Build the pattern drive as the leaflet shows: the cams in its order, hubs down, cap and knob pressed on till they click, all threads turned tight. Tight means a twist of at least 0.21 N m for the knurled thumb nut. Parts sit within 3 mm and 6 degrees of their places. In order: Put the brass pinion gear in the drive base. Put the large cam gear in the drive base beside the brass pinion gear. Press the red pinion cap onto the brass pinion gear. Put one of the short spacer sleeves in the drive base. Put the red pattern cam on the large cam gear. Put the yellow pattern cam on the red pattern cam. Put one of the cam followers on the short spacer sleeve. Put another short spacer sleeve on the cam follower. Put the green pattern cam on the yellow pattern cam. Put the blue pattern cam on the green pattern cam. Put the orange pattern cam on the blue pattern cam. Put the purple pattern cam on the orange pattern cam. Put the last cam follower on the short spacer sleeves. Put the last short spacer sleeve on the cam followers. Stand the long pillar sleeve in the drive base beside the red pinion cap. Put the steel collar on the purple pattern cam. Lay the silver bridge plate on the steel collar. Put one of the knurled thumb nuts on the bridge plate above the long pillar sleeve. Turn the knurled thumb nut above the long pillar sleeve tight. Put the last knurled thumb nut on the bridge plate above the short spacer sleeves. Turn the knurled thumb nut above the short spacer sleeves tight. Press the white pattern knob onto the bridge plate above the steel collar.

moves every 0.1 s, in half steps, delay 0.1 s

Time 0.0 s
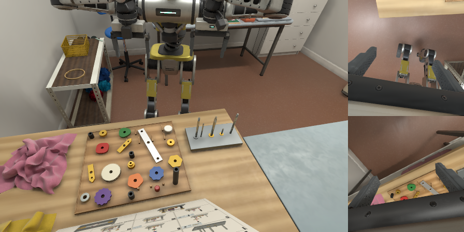C544 R464586415500600500600500493110e399541445 L537584416500600500400500507110e603543441

hold
B502500504
B505500513
B511500526
R502500499 B516501539
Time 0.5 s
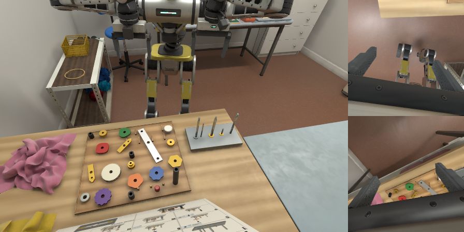C544 R466586413500600500600500495110e400541443 L539583416500600500400500505110e604543442

L502500499 B521501550
B525501559
R502500499 L503500500 B528501566
B530502572
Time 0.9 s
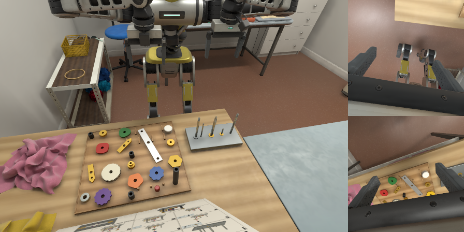C544 R482586399500600500599500511110e411541420 L554583414500600500401500488110e613543449

B531503575
B532503575
B531502573
B529501570
